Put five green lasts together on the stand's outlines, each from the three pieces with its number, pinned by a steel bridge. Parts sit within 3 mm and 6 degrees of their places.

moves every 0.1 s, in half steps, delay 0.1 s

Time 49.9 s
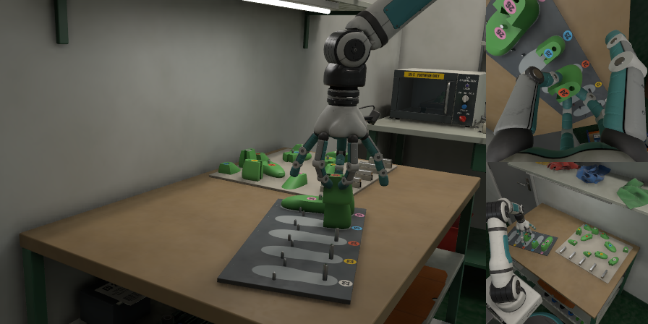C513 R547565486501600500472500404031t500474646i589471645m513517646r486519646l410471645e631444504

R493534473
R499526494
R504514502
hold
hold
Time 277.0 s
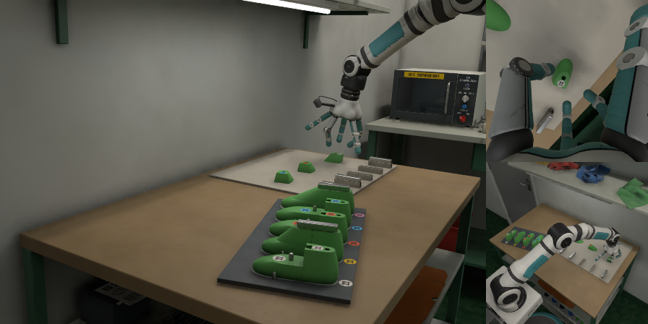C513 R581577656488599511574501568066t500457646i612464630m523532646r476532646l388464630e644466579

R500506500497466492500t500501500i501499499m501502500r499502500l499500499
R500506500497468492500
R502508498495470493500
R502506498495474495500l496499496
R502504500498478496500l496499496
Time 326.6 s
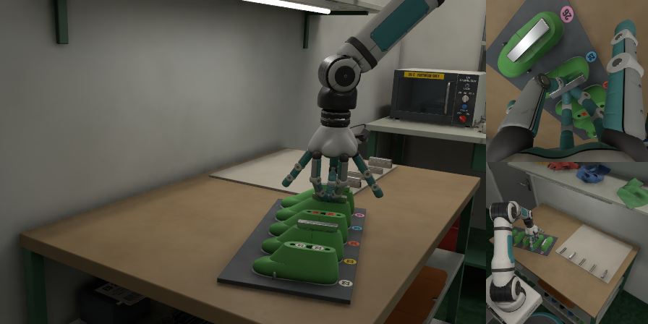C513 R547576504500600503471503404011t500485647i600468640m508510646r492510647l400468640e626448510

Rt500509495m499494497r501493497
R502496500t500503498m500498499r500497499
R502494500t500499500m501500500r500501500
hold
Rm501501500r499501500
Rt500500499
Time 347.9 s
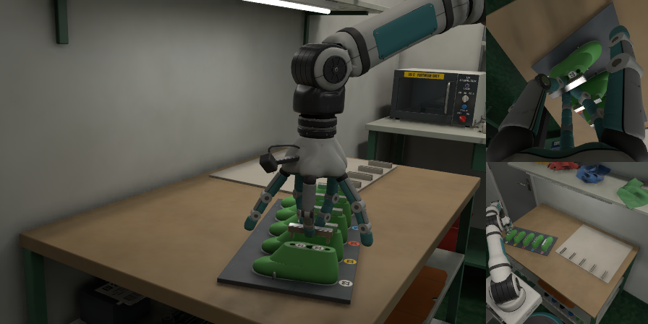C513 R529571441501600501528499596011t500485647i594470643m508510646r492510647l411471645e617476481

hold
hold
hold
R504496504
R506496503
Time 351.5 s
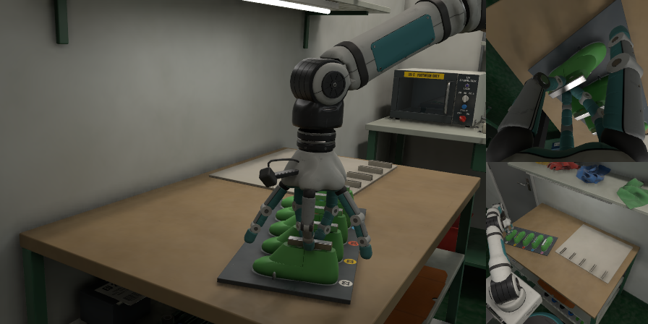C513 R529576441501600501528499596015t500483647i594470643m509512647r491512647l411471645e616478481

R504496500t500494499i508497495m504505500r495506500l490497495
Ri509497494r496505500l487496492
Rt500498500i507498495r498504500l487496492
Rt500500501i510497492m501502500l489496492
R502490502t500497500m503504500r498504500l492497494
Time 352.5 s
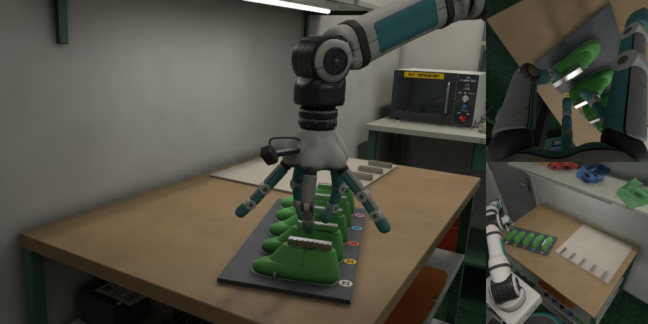C513 R529566441501600501528499596050t500466646i609465632m519527646r481526646l388464630e617474482

R502424502t500490500i504499496m506509500r494509500
R502438502
R504456502
R504472500
R504484500i504498496
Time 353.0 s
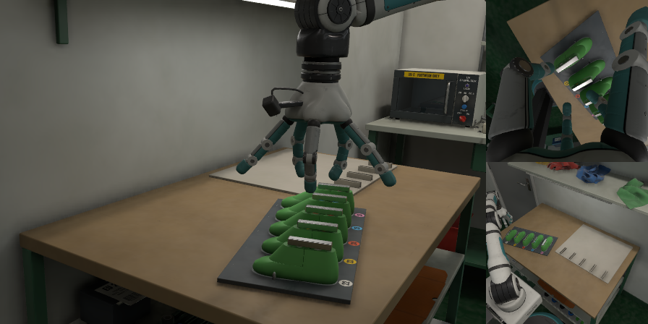C513 R529549441501600501528499596074t500455646i610465632m526536646r474536646l388464629e620467483

hold
hold
Ri501500499
hold
hold
hold
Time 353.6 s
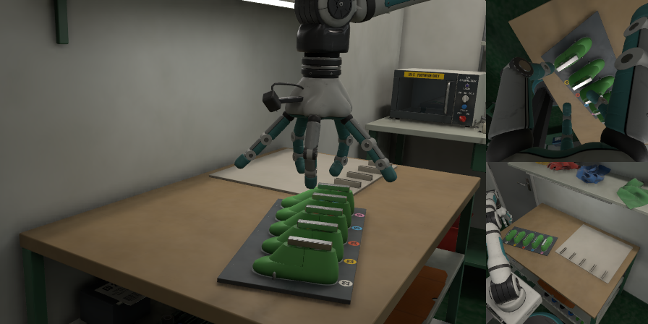C513 R529548441501600501528499596074t500455646i612464630m526537646r474537646l388464629e620467483

Ri502499498
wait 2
Ri500500499
hold
Ri500500499
Ri502499498
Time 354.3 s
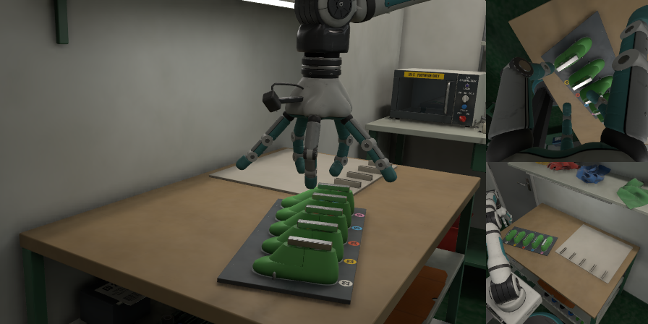C513 R529548441501600501528499596074t500455646i610464632m526537646r474537646l388464629e620467483

Ri502499498
hold
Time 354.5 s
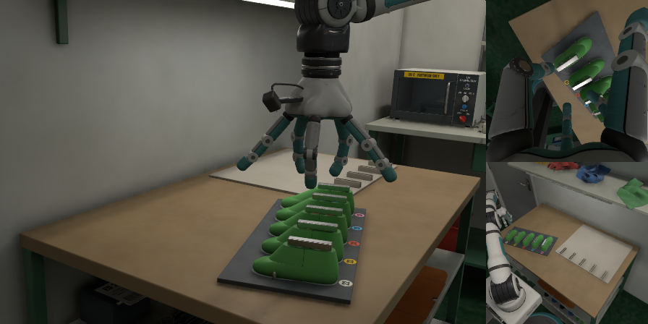C513 R529548441501600501528499596074t500455646i609464632m526537646r474537646l388464629e620467483

Ri504499496
Ri504499496
hold
Ri503499497
done
